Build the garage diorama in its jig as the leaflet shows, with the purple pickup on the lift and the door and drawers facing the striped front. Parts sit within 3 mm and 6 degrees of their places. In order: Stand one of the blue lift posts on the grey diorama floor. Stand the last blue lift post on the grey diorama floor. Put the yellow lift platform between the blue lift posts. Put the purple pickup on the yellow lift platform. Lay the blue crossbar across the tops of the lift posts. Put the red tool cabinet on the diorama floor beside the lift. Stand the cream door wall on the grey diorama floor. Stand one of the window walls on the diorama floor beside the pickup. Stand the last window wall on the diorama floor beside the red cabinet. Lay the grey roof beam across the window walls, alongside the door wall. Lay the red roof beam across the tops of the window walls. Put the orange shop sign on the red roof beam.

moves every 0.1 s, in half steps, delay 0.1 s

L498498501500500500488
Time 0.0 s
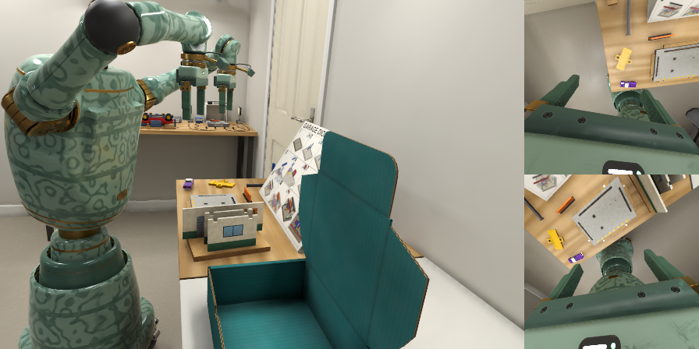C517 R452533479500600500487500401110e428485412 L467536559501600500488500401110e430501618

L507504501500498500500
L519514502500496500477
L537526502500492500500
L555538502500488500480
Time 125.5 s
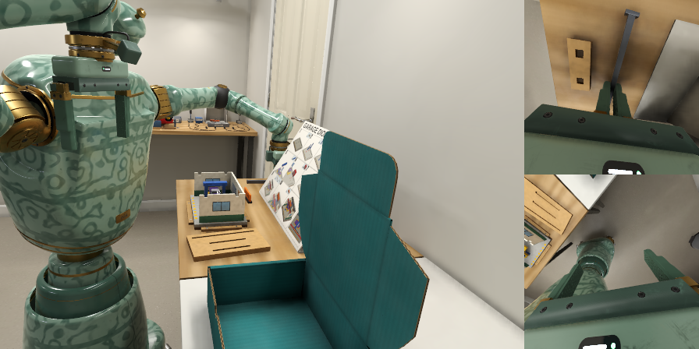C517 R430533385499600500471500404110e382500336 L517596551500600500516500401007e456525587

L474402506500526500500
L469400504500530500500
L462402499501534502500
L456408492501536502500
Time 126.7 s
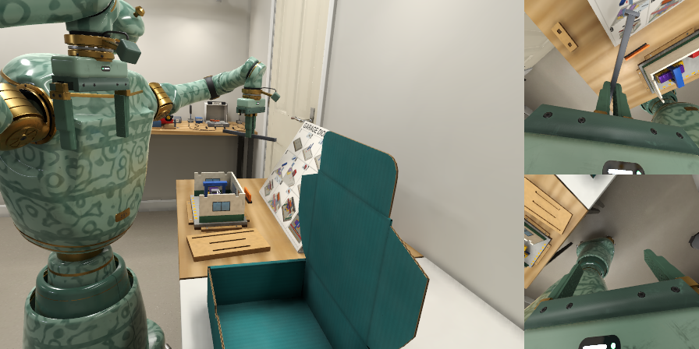C517 R430533385499600500471500404110e382500336 L489554534501600500445501417007e448518592

L458506414499536503500
L464512408499536503500
L472522407498538501500
L479528406498538501500
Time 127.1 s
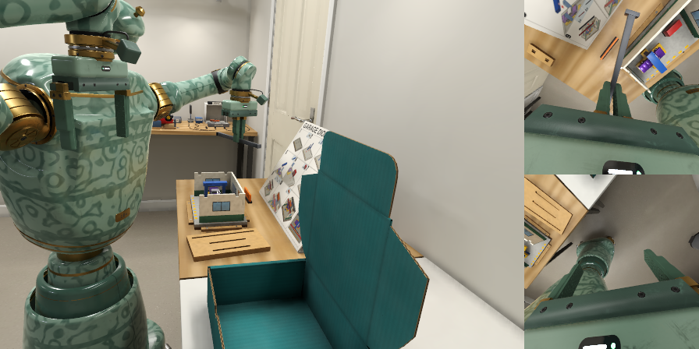C517 R430533385499600500471500404110e382500336 L480557513500600501422500438007e460510581

L488532406498538501500
L494538405498538501500e564490422
L499544411498536501500
L502548421498532501500
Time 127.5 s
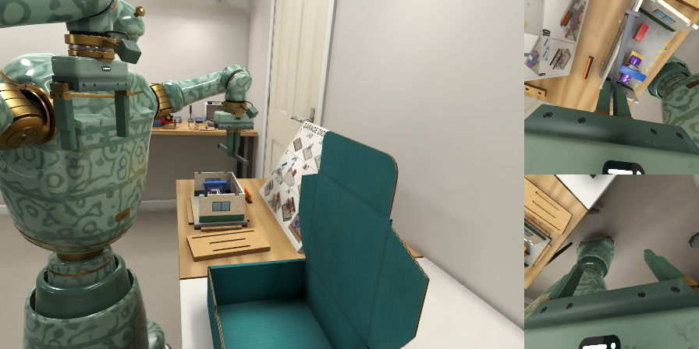C517 R430533385499600500471500404110e382500336 L479565493500600501408500462007e474508564

L502546444496524500500
L501540466497518499500
L499530485
L498522496
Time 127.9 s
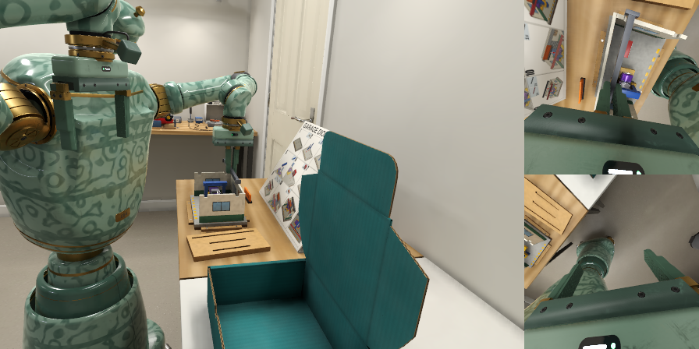C517 R430533385499600500471500404110e382500336 L480573484500600501403500474007e480512556

L498516501498500501500
L500508500
L500504500
hold
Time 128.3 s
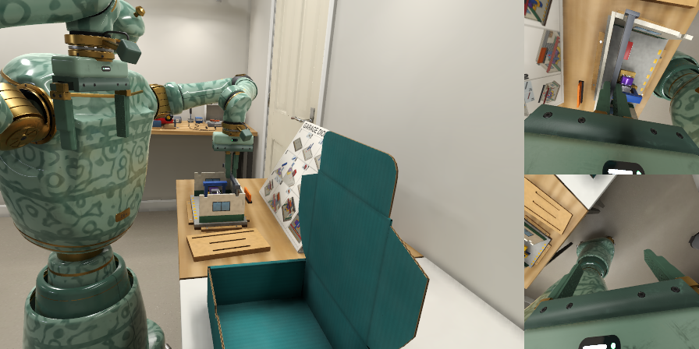C517 R430533385499600500471500404110e382500336 L480576484499600500403499474007e480514556

hold
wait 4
L500500500
L501502497499500498500
L502506495501500497500
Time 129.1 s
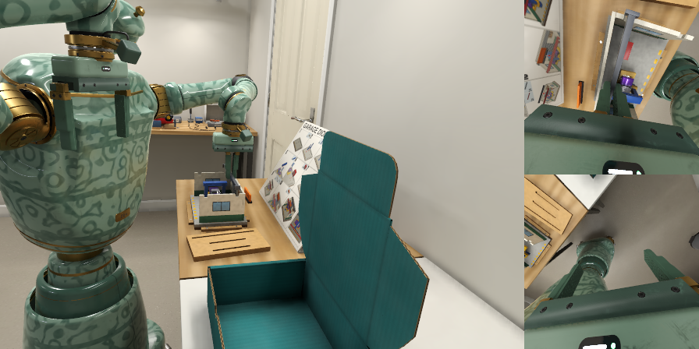C517 R430533385499600500471500404110e382500336 L480576484500600500403500474007e480514556

L502506495501500497500
L501506497
L500506500
L498508501
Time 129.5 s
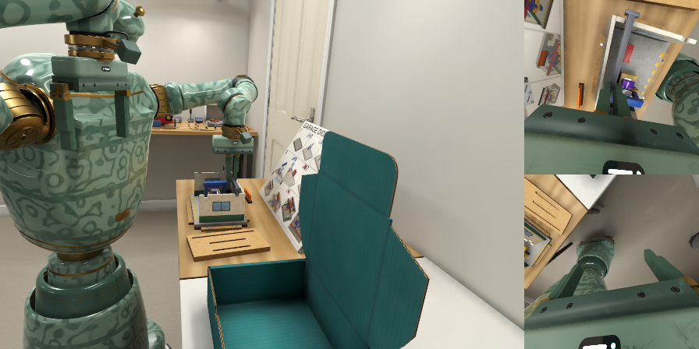C517 R430533385499600500471500404110e382500336 L480578483501600500403501474007e481515555

L498508501
L500508500
L500508500
L498508501
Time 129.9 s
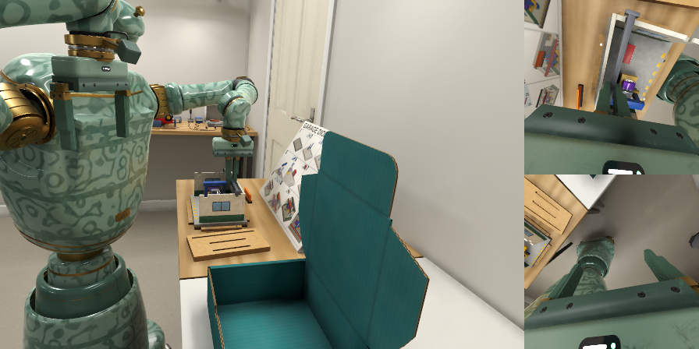C517 R430533385499600500471500404110e382500336 L480580483501600500403501474007e481516555

L498508501
hold
L500502500
hold
hold
